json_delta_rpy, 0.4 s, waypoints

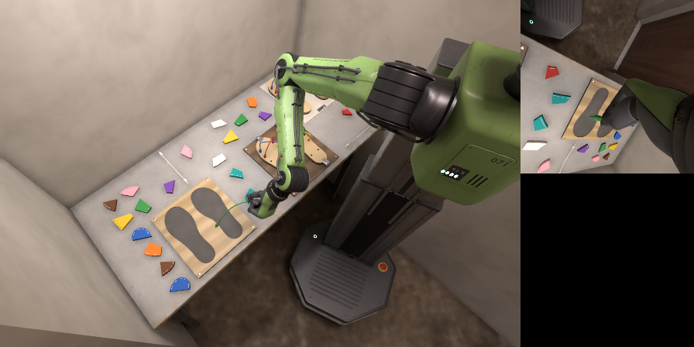R 176 -425 182, -16 -82 -55, 60 36 -72, 0, tips 15 40 125, 16 54 126, 6 44 67, -10 41 60. Base. Camera 555 -218 1105, -45 -21 -87, -44 90 1

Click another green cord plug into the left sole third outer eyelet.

{"arm": {"position": {"x": -30.7, "y": -18.8, "z": 3.6}, "rotation": {"roll": 7.8, "pitch": -10.5, "yaw": -24.7}, "thumb": {"thumb_x": 1.0, "thumb_y": 7.6, "thumb_z": -2.7}, "index": {"index_x": 1.3, "index_y": -8.4, "index_z": -2.5}, "middle": {"middle_x": 0.0, "middle_y": 0.1, "middle_z": -0.6}, "ring": {"ring_x": 0.0, "ring_y": 0.0, "ring_z": 0.1}}}
